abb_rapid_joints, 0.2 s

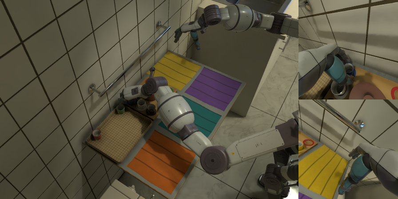R joints 85 37 -52 99 -141 84 -134, 833 -160 166, 0 0 -100, 100 0 0, 119, tips 21 -14 152, 30 130 154, 6 130 155. L joints 72 34 -40 82 20 -71 79, 942 283 56, 27 -26 -93, -74 -67 -3, 56, tips 22 -20 153, 30 -96 154, 5 -96 155. Torso joints 445. Base. Camera 310 1066 1278, 35 -52 -78, -85 -52 -2
T_ROB_R: MoveAbsJ [84.8,37.5,-52.3,99.4,-140.5,84.0,-133.7], vmax, fine, tool0;
T_ROB_R: g_MoveTo 119.0;
T_ROB_R: Set_thumb [21.3,-13.6,151.9];
T_ROB_R: Set_index [29.9,129.6,153.6];
T_ROB_R: Set_middle [5.7,130.2,154.5];
T_ROB_L: MoveAbsJ [72.4,33.6,-40.4,82.0,20.2,-70.8,79.2], vmax, fine, tool0;
T_ROB_L: g_MoveTo 56.2;
T_ROB_L: Set_thumb [21.7,-19.5,153.3];
T_ROB_L: Set_index [29.6,-96.1,154.5];
T_ROB_L: Set_middle [5.4,-96.0,154.5];
Set_torso [444.9];
Set_base [0.0,0.0,0.0];

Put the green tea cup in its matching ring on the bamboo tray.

T_ROB_L: MoveAbsJ [72.6,33.7,-40.2,82.3,20.4,-71.3,79.1], vmax, fine, tool0;
T_ROB_L: g_MoveTo 55.2;
T_ROB_L: Set_thumb [21.6,-20.1,153.3];
T_ROB_L: Set_index [29.5,-96.0,154.5];
T_ROB_L: Set_middle [5.5,-95.8,154.5];
Set_base [0.0,0.2,0.0];
